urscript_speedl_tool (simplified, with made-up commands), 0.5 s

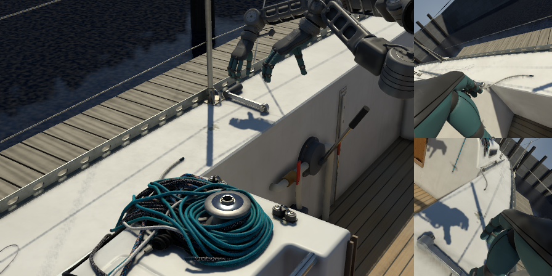R 123 927 2273, -1 100 -1, -58 -2 -82, 56, tips 15 12 124, 21 82 125, 4 82 125, -12 83 122. L 212 677 1667, 0 100 0, 97 0 25, 96, tips 15 12 123, 21 -106 124, 4 -106 125, -13 -107 122. Base. Camera 1056, -1 47 88, 100 2 0

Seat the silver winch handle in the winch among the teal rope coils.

right: speedl(in_tool([0.001, -0.001, 0.054, 0.00, 0.00, 0.00]), a=5)
right: rq_move(107)
right: set_thumb([0.000, 0.000, 0.000])
right: set_index([0.000, 0.000, 0.000])
right: set_middle([0.000, 0.000, 0.000])
right: set_ring([0.000, 0.000, 0.000])
left: speedl(in_tool([0.000, 0.001, 0.055, 0.00, 0.00, 0.00]), a=5)
left: rq_move(0)
left: set_thumb([0.000, 0.000, 0.000])
left: set_index([0.000, 0.000, 0.000])
left: set_middle([0.000, 0.000, 0.000])
left: set_ring([0.000, 0.000, 0.000])
set_base([0.000, 0.000, 0.000])
